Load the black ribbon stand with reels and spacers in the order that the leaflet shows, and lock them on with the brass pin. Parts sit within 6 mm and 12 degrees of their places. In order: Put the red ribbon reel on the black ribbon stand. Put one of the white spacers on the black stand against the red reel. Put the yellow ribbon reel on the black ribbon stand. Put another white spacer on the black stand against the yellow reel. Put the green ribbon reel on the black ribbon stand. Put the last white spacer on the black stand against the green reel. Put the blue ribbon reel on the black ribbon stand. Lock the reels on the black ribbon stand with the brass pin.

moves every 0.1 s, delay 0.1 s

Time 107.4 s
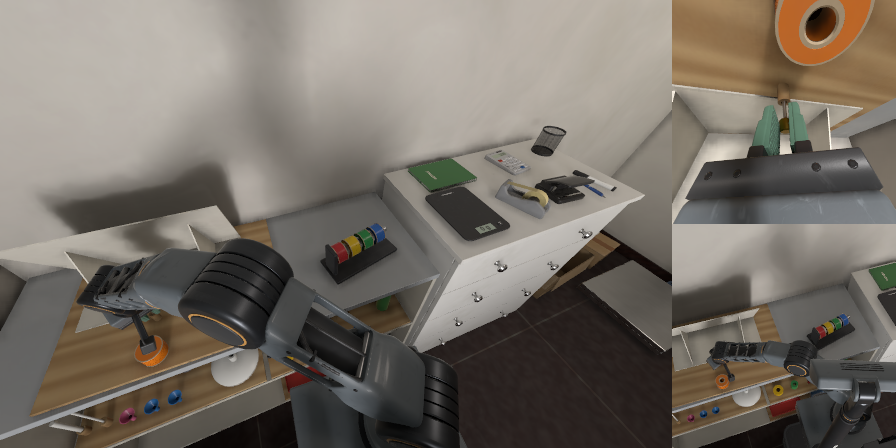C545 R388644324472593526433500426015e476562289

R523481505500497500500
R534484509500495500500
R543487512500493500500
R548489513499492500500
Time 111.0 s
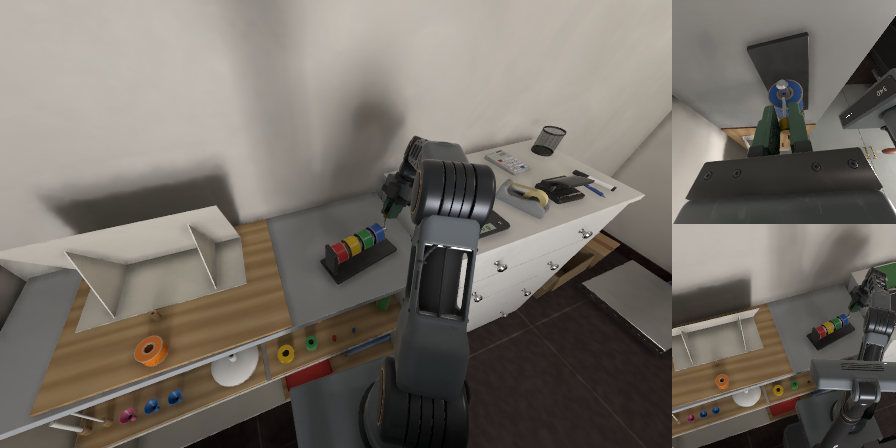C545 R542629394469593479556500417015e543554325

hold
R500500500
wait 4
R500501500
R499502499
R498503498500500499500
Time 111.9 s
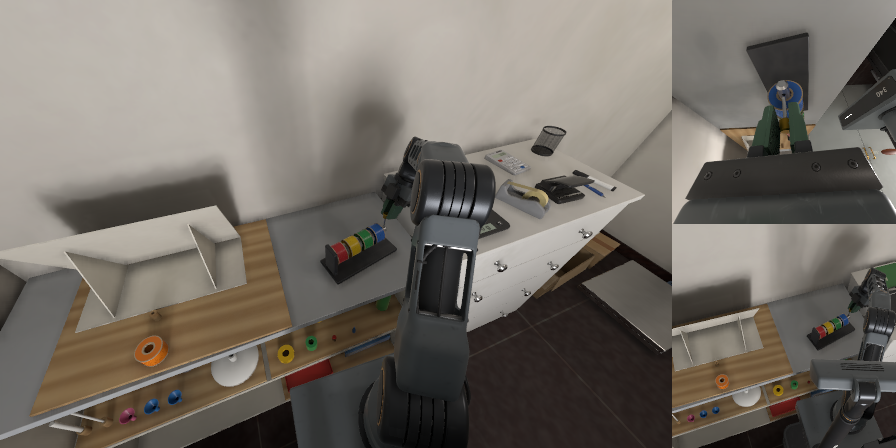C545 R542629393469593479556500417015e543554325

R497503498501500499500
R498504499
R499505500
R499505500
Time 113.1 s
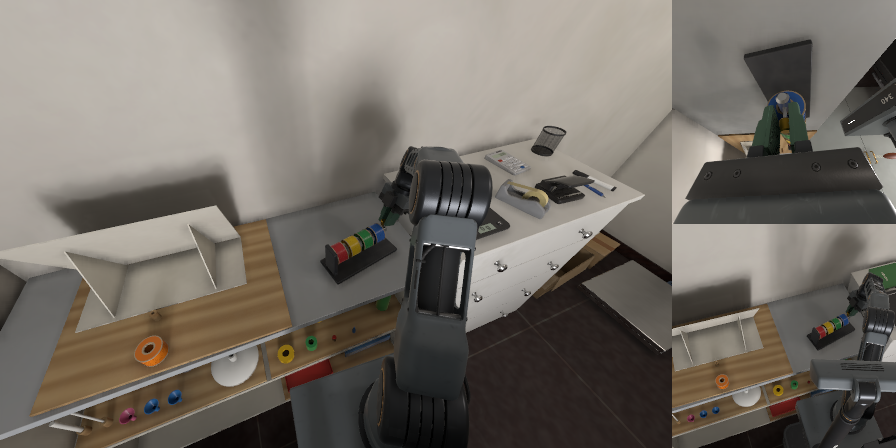C545 R540636393469593480556500417015e542555326

R500506500
R500505500
R500505500
R500505500
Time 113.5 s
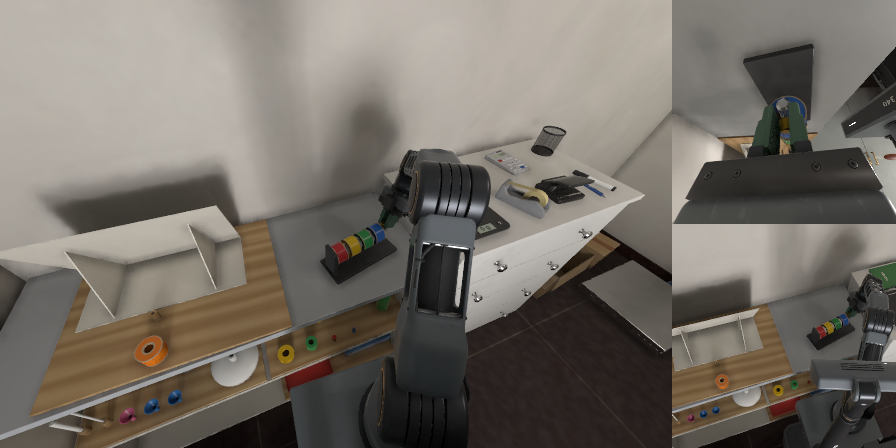C545 R540638393469593480556500417015e542556327

R500504500
R500502500500500500514
R500501500500500500509
hold
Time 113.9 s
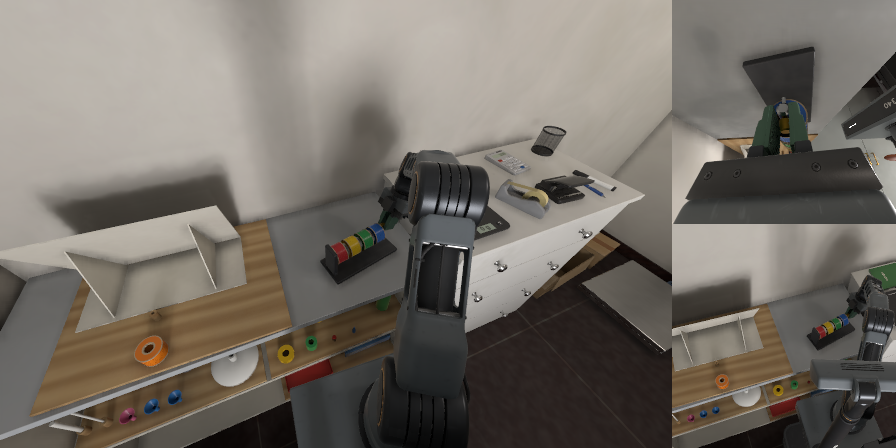C545 R540639393469593480556500417015e542556327

hold
hold
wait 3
R500498500
R501496501
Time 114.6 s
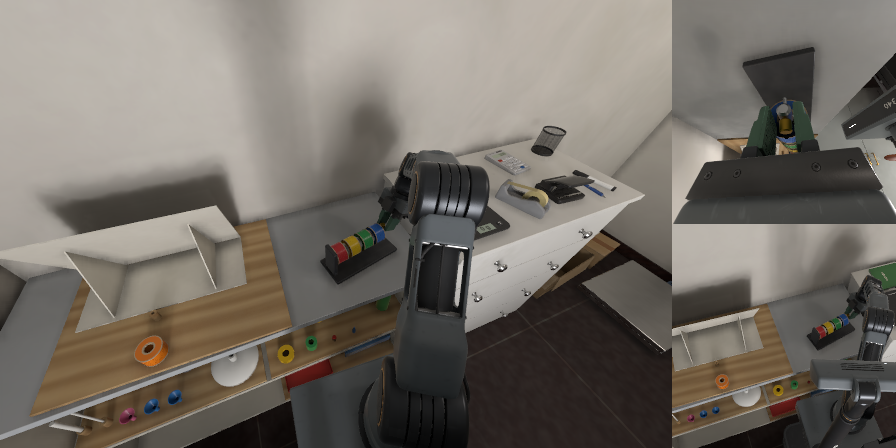C545 R540640393469593480556500417024e542556327

R503493502
R504489502
R507483500
R510479498500500500536
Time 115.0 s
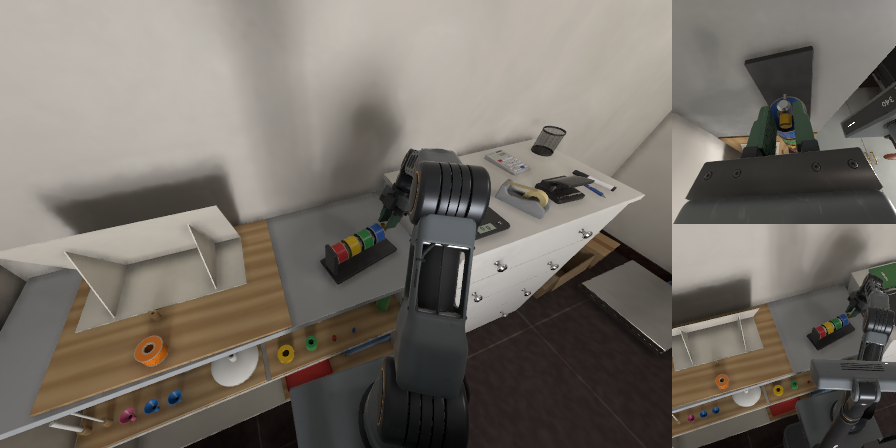C545 R542636393469593480556500417024e543555326

R514476493
R517475488
R520475481
R522476476
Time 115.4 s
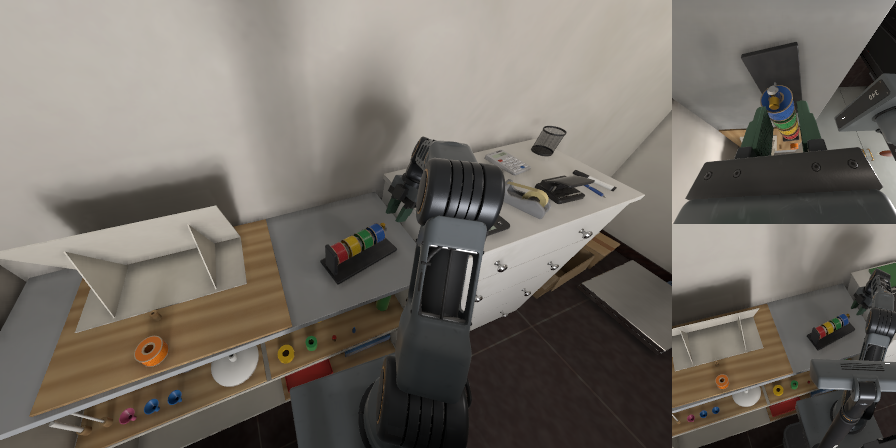C545 R547626391469593480556500417037e544552322

R519479478
R516484481
R512489486
R507493491
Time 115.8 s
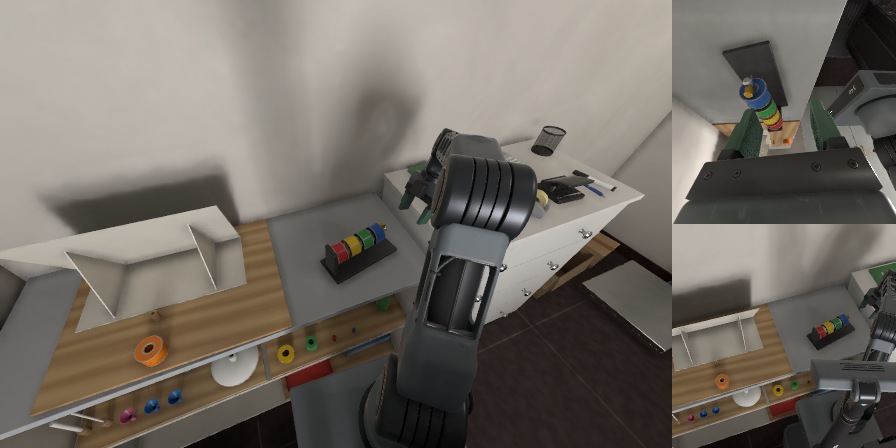C545 R557617380469593480556501417060e546546312

R503497496
hold
hold
hold
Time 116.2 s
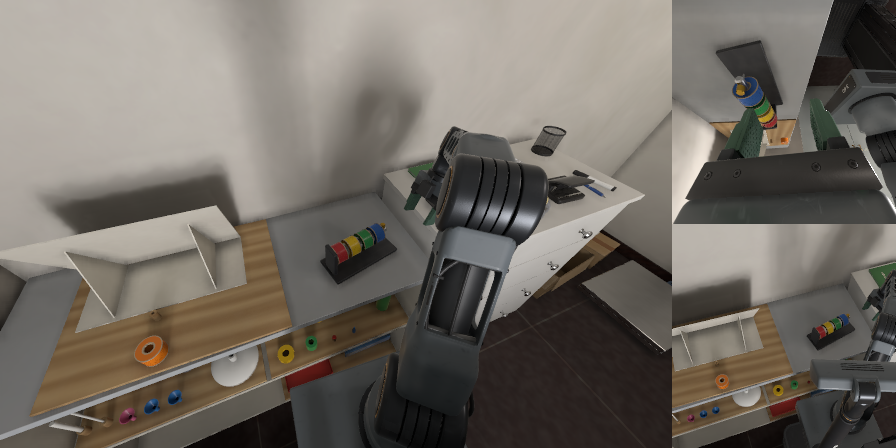C545 R558616379469593480556500417060e547545312

hold
hold
hold
hold
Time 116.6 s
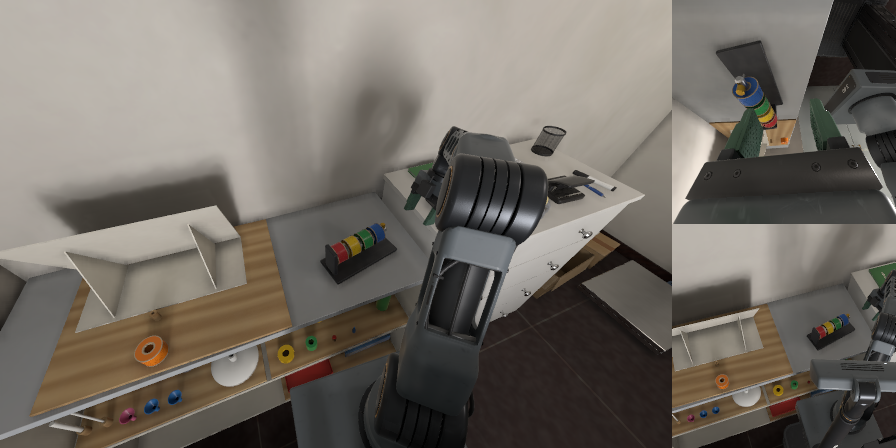C545 R558616379469593480556500417060e547545312

hold
hold
hold
hold
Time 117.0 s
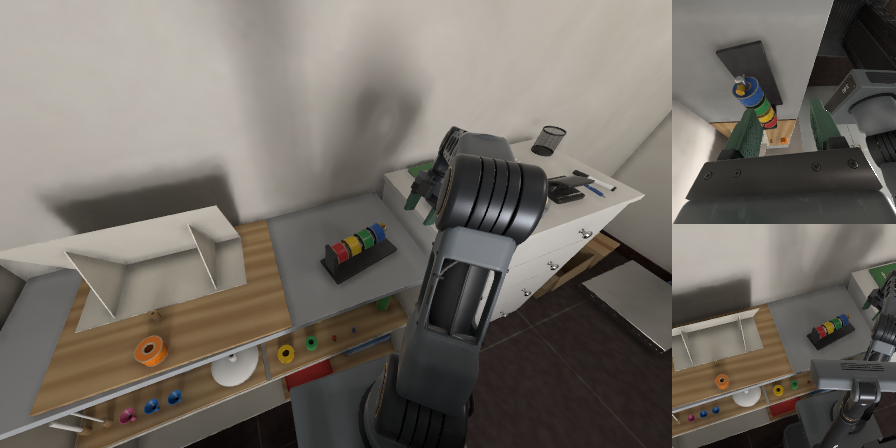C545 R558616379469593480556500417060e547545312

done
